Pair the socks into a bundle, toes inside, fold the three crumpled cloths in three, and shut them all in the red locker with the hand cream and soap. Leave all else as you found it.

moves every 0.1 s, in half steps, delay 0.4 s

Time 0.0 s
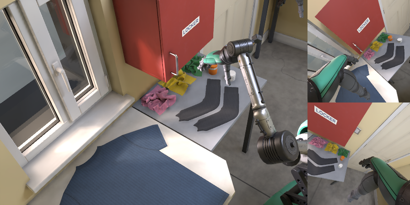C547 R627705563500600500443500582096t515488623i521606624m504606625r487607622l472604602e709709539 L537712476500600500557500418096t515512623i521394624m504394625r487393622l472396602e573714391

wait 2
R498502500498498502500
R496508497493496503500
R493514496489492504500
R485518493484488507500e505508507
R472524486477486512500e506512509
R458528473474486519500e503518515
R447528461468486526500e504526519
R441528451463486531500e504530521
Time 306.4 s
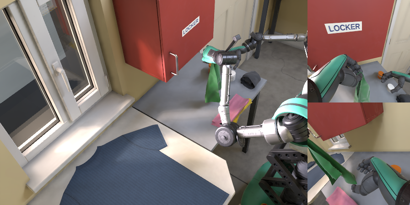C547 R573804589464550421409500542049t515515625i521579625m504579626r488579621l472582609e694775597 L546756556524580555579517440000t515458622i521445625m504444624r488448622l472446609e552791464

hold
L500500500
hold
hold
hold
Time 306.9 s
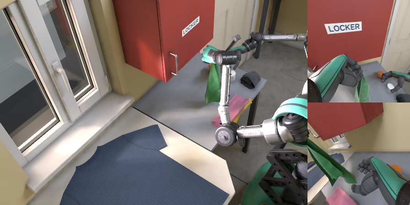C547 R573804589464550421409500542049t515515625i521579625m504579626r488579621l472582609e694775597 L546756556525580554578517440000t515458622i521445625m504444624r488448622l472446609e552791464

hold
hold
hold
hold
hold
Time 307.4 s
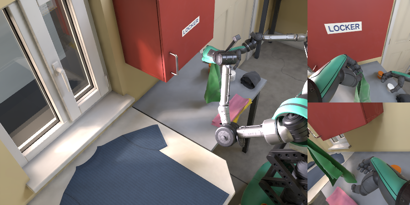C547 R573804589464550421409500542049t515515625i521579625m504579626r488579621l472582609e694775597 L546756556525580554578517440000t515458622i521445625m504444624r488448622l472446609e552791464

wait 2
R498500498500498500500 L500498500500504502500
R495500493 L500498502499510504500
R494500491498498500500e491496502 L498500502497516505500
R492502488498496500500 L496500501496522507500
R491502486 L497498504498526510500
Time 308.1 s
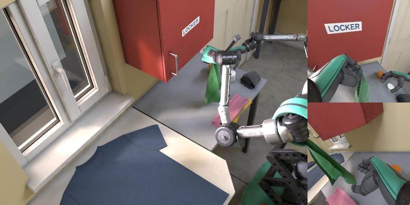C547 R573804589464550421409500542049t515515625i521579625m504579626r488579621l472582609e694775597 L546756556525580554578517440000t515458622i521445625m504444624r488448622l472446609e552791464

R489502483500496502500 L497498504496528509500
R489502483498496502500 L495498503496530509500
R487504483498496500500t500501500i500499500m500499500r500499500l501499500 L495498503496530509500
R487504481500494500500 L495498505496532511500
R487502483500494500500 L497498505496534511500
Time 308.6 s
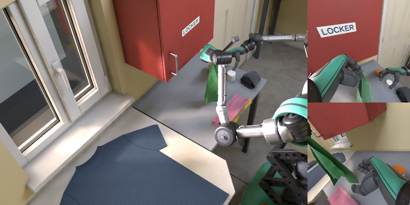C547 R571805586466549420408500539049t515515625i521579625m504579626r488579621l472582609e692775597 L546756556528583548566520427000t515458622i521445625m504444624r488448622l472446609e551790464

R487502483498496500500 L497498504496532511500
R487502483498496502500 L497498504496530511500
R489502483500496502500 L497498504496530509500
R489502483500496500500 L497498504496528509500
R490502488500496500500 L497498504498524510500
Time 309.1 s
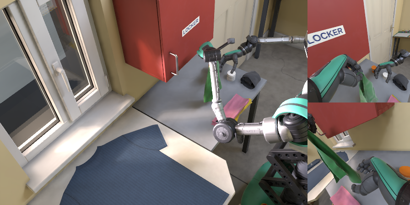C547 R568806582469548418406500535048t515516625i521578625m504578626r488579621l473581609e688777597 L545756557532588535539522411000t515458622i521445625m504444624r488448622l472446609e550785466

R492502490t500501500i500499500m500499500l500499500 L499498504498520508500
R494502491498498500500 L500500502497516505500
R498500491498498500500 L500500502497512504500
R499500496 L500500500500506502500
L500498500
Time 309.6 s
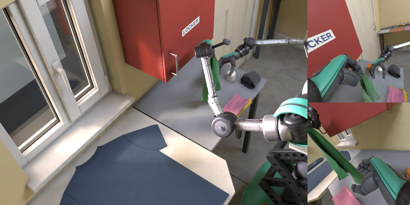C547 R564806578472547416405500531048t515516625i521578625m504578626r488579621l473581609e684779596 L544756558532592524512521403000t515458622i521445625m504444624r488448622l472446609e548780469

hold
hold
hold
hold
hold
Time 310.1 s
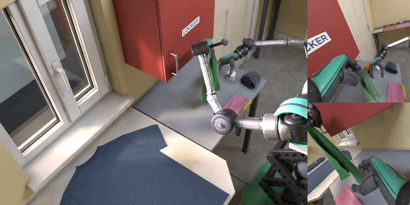C547 R563807576473547416405500530046t515516625i521577625m504577626r488579621l473580609e683780596 L544756558531593520502520402000t515458622i521445625m504444624r488448622l472446609e548777471

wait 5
R496500497496496501500t500502500i500499500m500499500r500498500l500499500
R491502492491492502500t501507499i500497499m500498499r500497500l500498500
R488504489485488503500t500501500i500499500m500499500
R486506487481486502500t500505500i500497500m500498500r500497500l500497500
R482506486479484504500t500499500i500499500m500498500l500498500
R481506484479484504500t500503500m500499500r500498500l500497500
R483506484479484504500t500507499i500497500m500498500
R484506487481484502500t500499500i500500501m500499500r500498500l500498500
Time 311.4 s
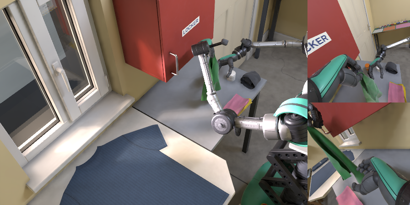C547 R562807575478541412403501525040t515520624i521575625m504576625r488576621l473578609e679782595 L544756558531593520503520402000t515458622i521445625m504444624r488448622l472446609e548777471

R488504489485488503500t500503500i500498500m500498500
R491502492489492502500t500498500m500498500
R497502495494496501500t500503500i500498500m500499500
R498500498t500498500m500499500
Rm500499500
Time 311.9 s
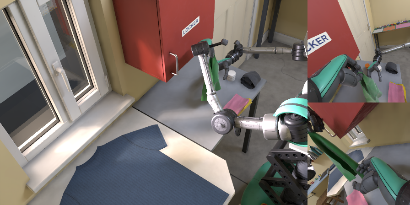C547 R558808571491522403400501510033t515525624i521573625m504574625r488573621l473575609e666789590 L544756558531593520503520402000t515458622i521445625m504444624r488448622l472446609e548777471

hold
Rt500499500i500499500r500499500l500498500
R499500494500498500500t500505500i500497500m500499500
R498500489t500501500i500498500m500498500r500499500
R499502484500496500500t500502500i500498500m500499500r500498500l500499500
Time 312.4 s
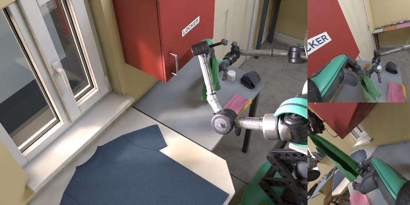C547 R557808570494517402400500506034t515522624i521571626m504571625r488572621l473574609e662790588 L544756558531593520503520402000t515458622i521445625m504444624r488448622l472446609e548777471

R500502480500494500500t500506499i500496499m500497499r500498500l500498500
R498502477500494500500t500501500i500499500m500499500
R498502479500494500500t500504499i500497499r500494500l500493500
R499502484t500498500i500501500r500497500l500497500
R500500488500496500500t500503500i500498500m500499500r500495500l500495500
R499500494t500507499i500497500m500498500l500498500
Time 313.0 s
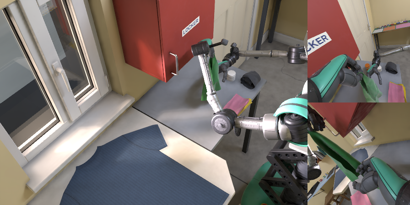C547 R556809566497517401400500503028t515525624i521568625m504570625r488570621l473572609e661791587 L544756558531593520503520402000t515458622i521445625m504444624r488448622l472446609e548777471

Ri500496499m500498499
Rt500497501i500502500m500499500r500504500l500504500
hold
hold
Rr500501500
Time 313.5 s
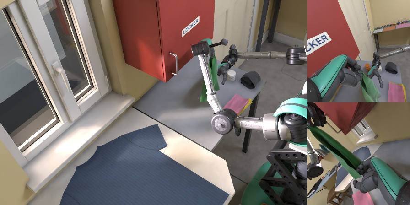C547 R556809563501517401400500499022t515530624i521565625m504568625r488564621l472566609e659791587 L544756558531593520503520402000t515458622i521445625m504444624r488448622l472446609e548777471

hold
Rt500499500
hold
hold
hold
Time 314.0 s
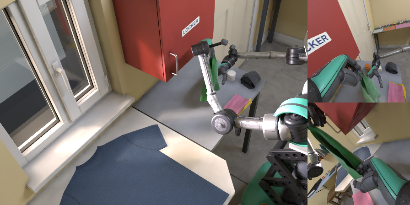C547 R556809563501517401400500499025t515527624i521567625m504567625r488568621l472570609e659791586 L544756558531593520503520402000t515458622i521445625m504444624r488448622l472446609e548777471

hold
hold
hold
hold
hold
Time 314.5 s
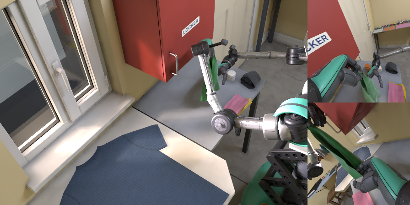C547 R556809563501517401400500499026t515526624i521567625m504567625r488568621l472570609e659791586 L544756558531593520503520402000t515458622i521445625m504444624r488448622l472446609e548777471

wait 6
Rt500502500i500498500m500498500r500497500l500498500
Rt500504499i500499500m500499500r500494500l500495500
Rt500501500i500501500r500498500l500498500
Rt500501500i500501500r500498500l500497500
Rt500505499i500498500m500499500r500498500l500497500
Rt500502500m500497500r500498500l500498500
Rt500502500i500496500m500496500
Ri500501500m500499500r500498500l500499500
Rt500505499i500498500m500499500r500497500l500498500
Rt500501500r500501500l500501500
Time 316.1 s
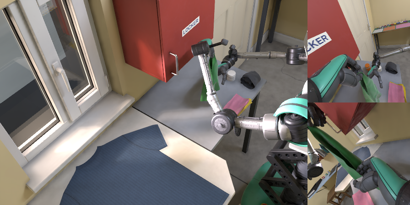C547 R556809563501517401400500499022t515529624i521567625m504566625r488564621l472565609e659791586 L544756558531593520503520402000t515458622i521445625m504444624r488448622l472446609e548777471

Rt500502500i500498500m500499500r500498500l500497500
Rt500497501i500501500r499500500l500499500
Rt500499500i500499500r500498500
Rt500503499i500498500m500499500r500497500l500498500
Rt500502500m500497500r501500500l501500500
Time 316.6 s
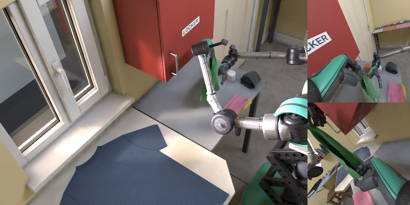C547 R556809563501517401400500499014t515533624i521563625m504563625r488561621l472564609e659791586 L544756558531593520503520402000t515458622i521445625m504444624r488448622l472446609e548777471

Ri500501500m500499500r500498500l500498500
Rt500498501i500501500r500501500l500501500
Rt500501500i500499500m500499500r500498500l500498500
Rt500505498i500496499r500497500l500497500
Rt500503500i500498500m500497500r500499500l500499500
Ri500496500m500497500
hold
